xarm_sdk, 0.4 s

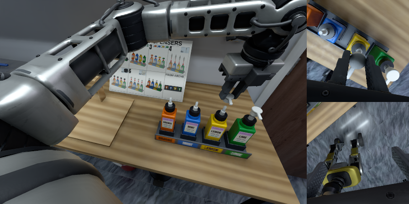R 310 -212 444, 0 0 -100, 0 -100 0, 110. L 478 56 233, 13 12 -98, 67 -75 -1, 26. Base. Head 37 42. Camera 107 50 474, 59 45 -67, 60 -80 0
right.set_servo_cartesian([309.8, -211.6, 444.3, 180.0, 0.0, 0.0])
right.set_gripper_position(850)
left.set_servo_cartesian([478.1, 55.7, 232.8, -179.5, -10.1, 41.7])
left.set_gripper_position(203)
base.move(0.0, 0.0, 0.0)
head.move(37.0, 42.1)

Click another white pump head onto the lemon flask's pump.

right.set_servo_cartesian([309.7, -211.2, 444.4, 180.0, 0.0, 0.0])
left.set_servo_cartesian([482.3, 50.1, 232.8, -179.9, -10.2, 41.6])
left.set_gripper_position(118)
base.move(-0.2, 0.0, 0.0)
head.move(36.8, 42.0)
